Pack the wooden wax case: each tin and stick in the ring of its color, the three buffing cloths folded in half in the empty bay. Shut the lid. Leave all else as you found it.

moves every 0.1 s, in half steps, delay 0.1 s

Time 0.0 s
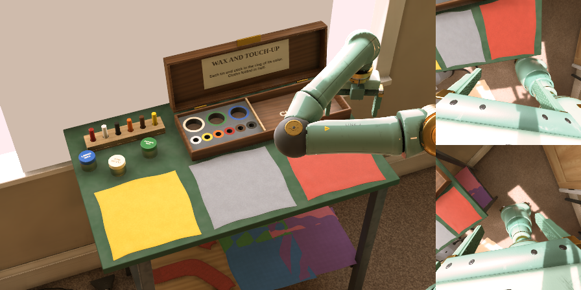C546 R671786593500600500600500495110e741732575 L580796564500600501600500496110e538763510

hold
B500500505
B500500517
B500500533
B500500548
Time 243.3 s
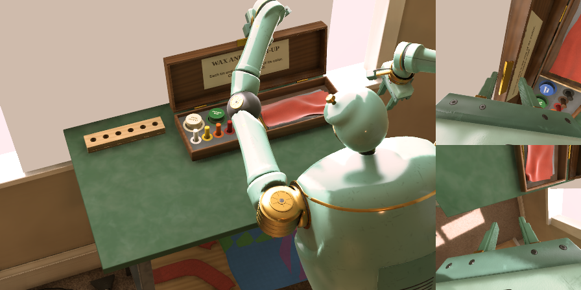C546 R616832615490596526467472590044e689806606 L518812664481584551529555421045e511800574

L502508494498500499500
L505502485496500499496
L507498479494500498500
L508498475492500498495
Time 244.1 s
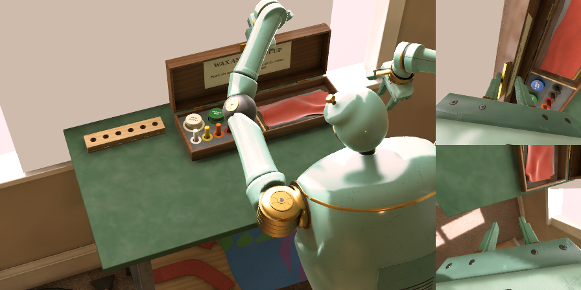C546 R616832615490596526467472590044e689806606 L520813657483588545530548418030e508802574

L512496468492500498500
L511496468494500498500
L510498470496500499500
L511500472496500499496
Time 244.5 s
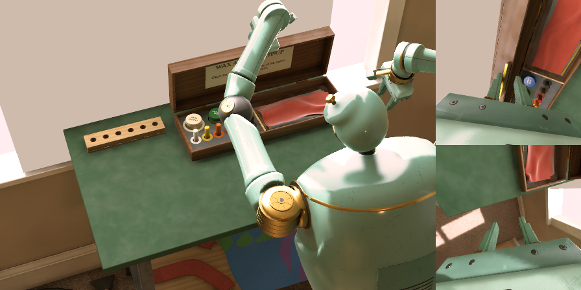C546 R616832615490596526467472590044e689806606 L522812650484590542531545416026e505802573

L511502474
L511502474
L509502473498500499500
L508504475498500499496
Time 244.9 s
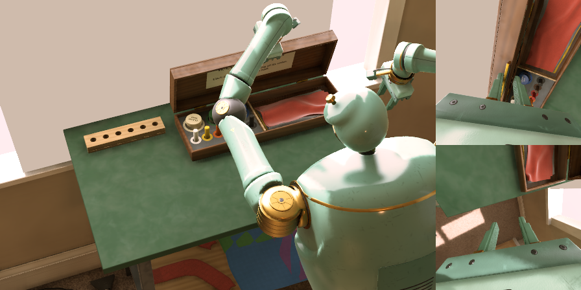C546 R616832615490596526467472590044e689806606 L525813645484590541531543416022e501802571

L509504478
L507504479
L507506477502500501500
L507506477504500501500
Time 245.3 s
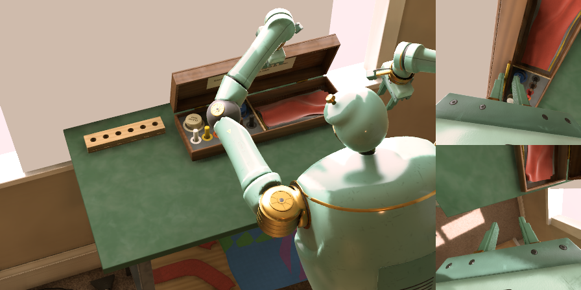C546 R616832615490596526467472590044e689806606 L526814640484590540531543415018e497802570

L509506480506500502500
L507508484506500502500
L505508485504500501500
L504504489504500501500
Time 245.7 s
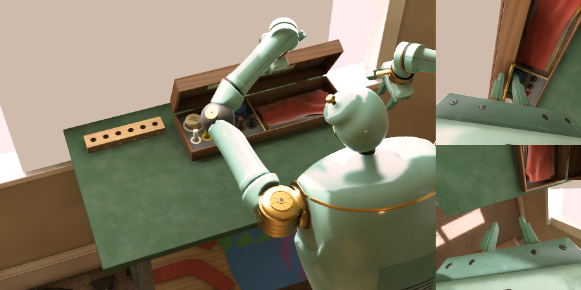C546 R616832615490596526467472590044e689806606 L528816636483588544531548418018e493804568

L502500492
hold
hold
hold
hold
